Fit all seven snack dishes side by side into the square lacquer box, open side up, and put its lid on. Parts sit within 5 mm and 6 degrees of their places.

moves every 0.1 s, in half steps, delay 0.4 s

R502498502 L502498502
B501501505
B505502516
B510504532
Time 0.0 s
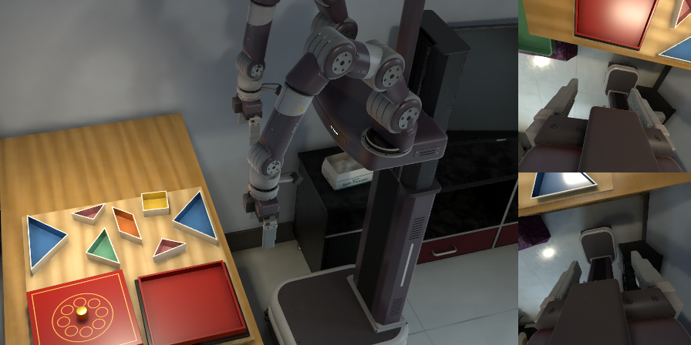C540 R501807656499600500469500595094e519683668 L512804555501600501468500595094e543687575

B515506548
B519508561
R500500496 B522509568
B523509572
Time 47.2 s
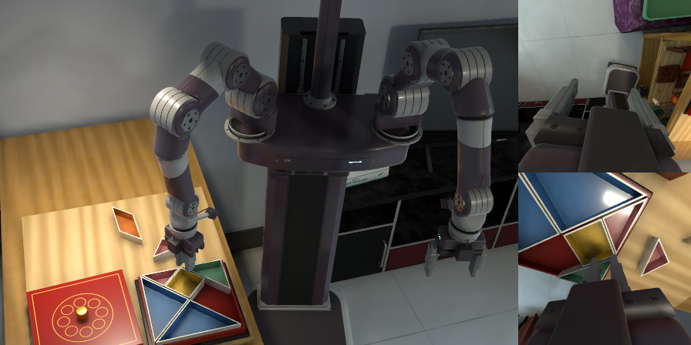C540 R459846568500600499428501569022e455720569 L621804528500600501400500497094e612687563

R488516523502510502500
hold
R500500502
hold
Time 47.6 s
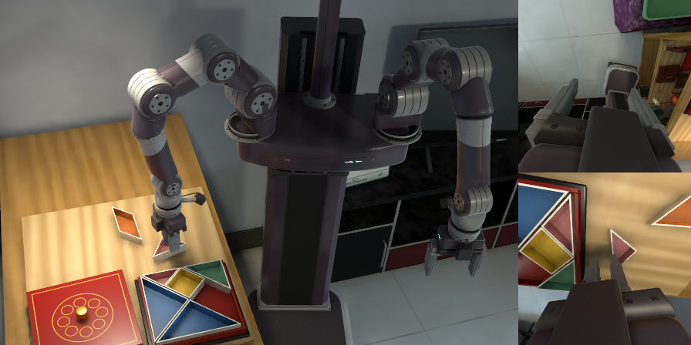C540 R450848582500600499444501583022e446721581 L621804528500600501400500497094e612687563

R502502502
R502516502
R502532502
R502544500
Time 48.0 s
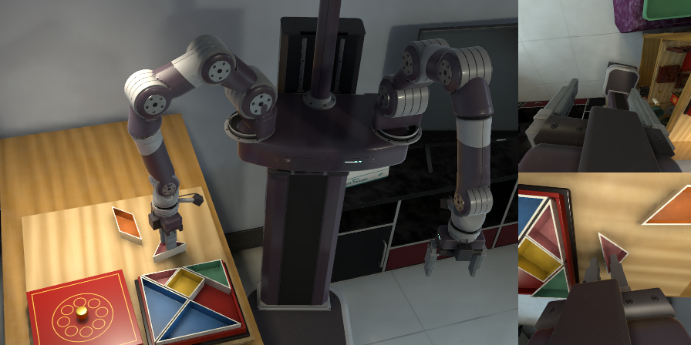C540 R449850585499600500448500585022e444723583 L621804528500600501400500497094e612687563

R502546500
R502532502
R500514502500498500478
R500502502
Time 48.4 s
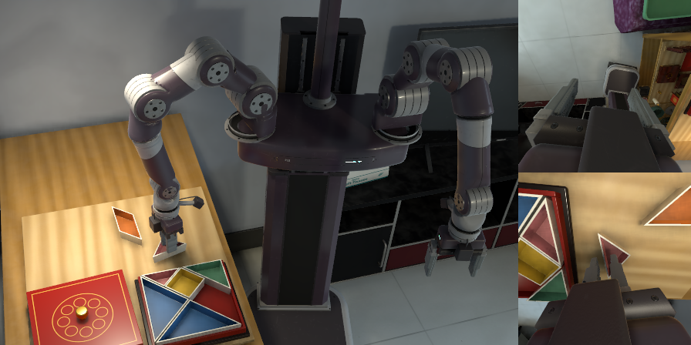C540 R449855585499600500448500585022e444730582 L621804528500600501400500497094e611687563

hold
R502500502
R502500502
R502484502
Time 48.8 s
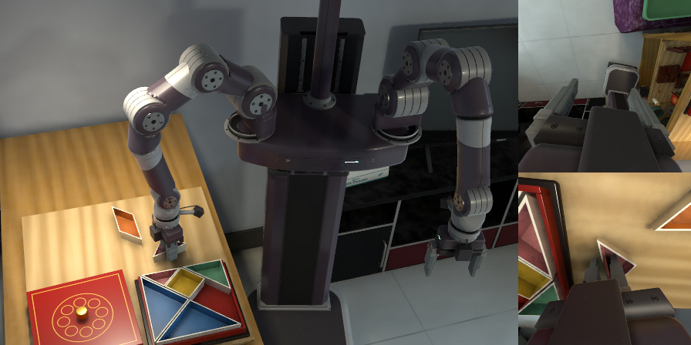C540 R449861585500600500447500585008e443734582 L621804528500600501400500497094e611687563

R504464500
R511444489498490500500
R520436478500478500500
R533442461500462500500
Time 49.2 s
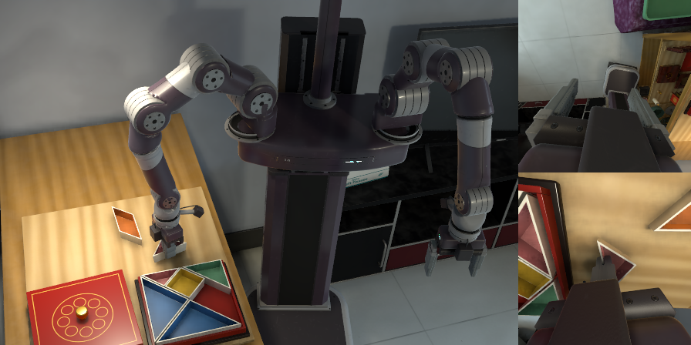C540 R449860585499600501447499585002e443733582 L621804528500600501400500497094e612688563

R543456445500450498500
R549476436500440498500
R554490432500434498500
R556496430498432498500
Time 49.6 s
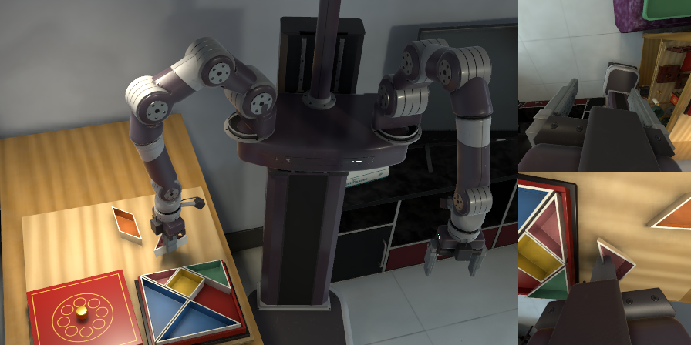C540 R451849582499600500438499579002e449721577 L621804528500600501400500497094e611687563

R556498428498432500500
R554500428498432502500
R554500430500434502500
R549500436500440504500
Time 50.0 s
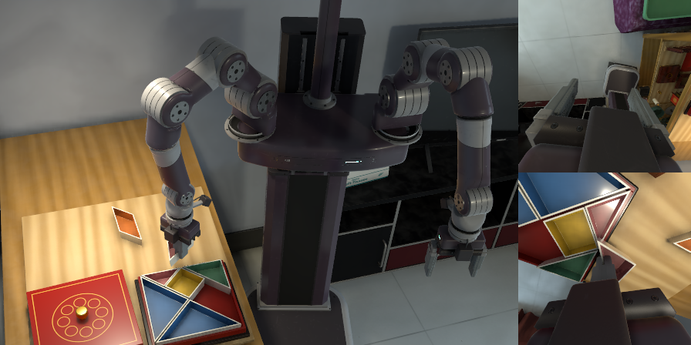C540 R462845568499600501411499545002e462718563 L621804528500600501400500497094e611687563

R543502441498444506500
R532506454497456508500
R521510468497470508500
R511508485
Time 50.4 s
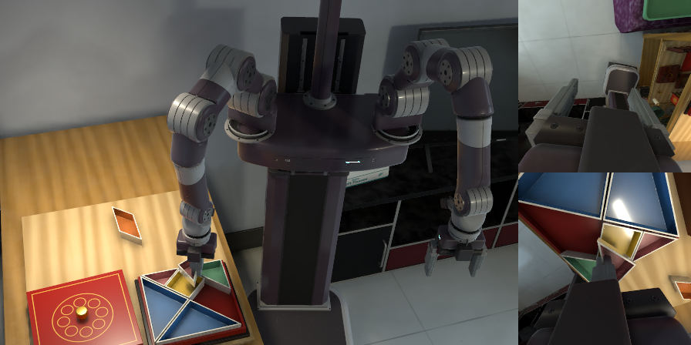C540 R473845553497600500400497499002e477718552 L621804528500600501400500497094e611687563

R504502494
R500498502500498500500
R500498502
hold
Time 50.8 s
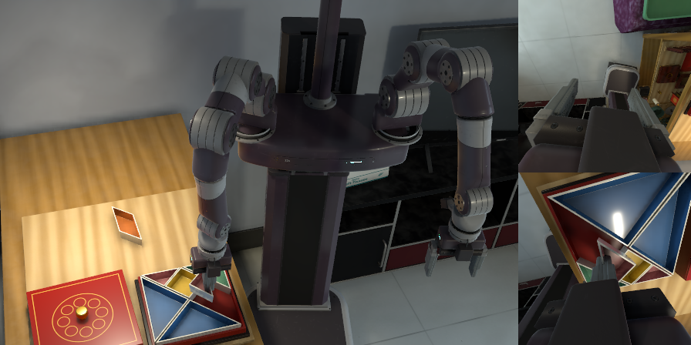C540 R479847544492600498404492472002e484721546 L621804528500600501400500497094e611687563

hold
R502508502498500500500
R502516502
R500522502
